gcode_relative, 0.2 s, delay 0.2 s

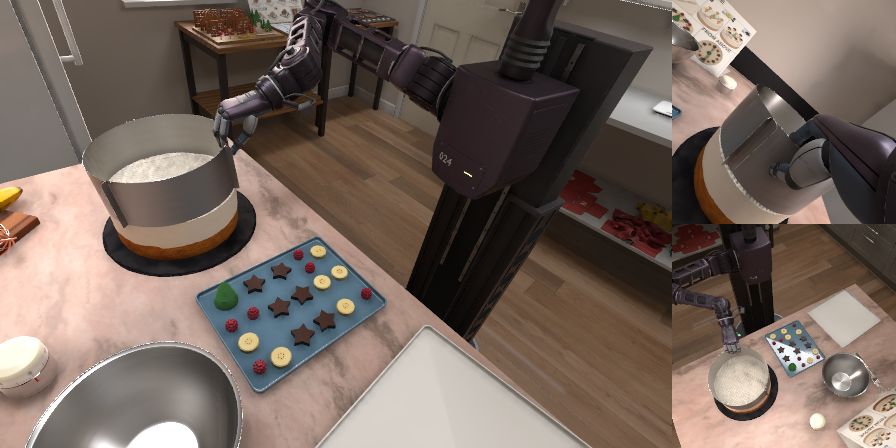R 515 -232 165, 34 -2 -94, 94 -8 35, 0, tips 14 32 104, 18 42 104, 4 40 104, -10 40 103, -22 47 92. Base. Camera 705 366 527, -47 -59 -66, -83 54 11

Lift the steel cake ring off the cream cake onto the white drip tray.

G91 G1 X-0.1 Y0.0 Z5.0
M100 (index) 0.5 -1.1 -0.9
M100 (middle) 0.5 -2.6 -1.0
M100 (little) -1.2 0.9 0.3
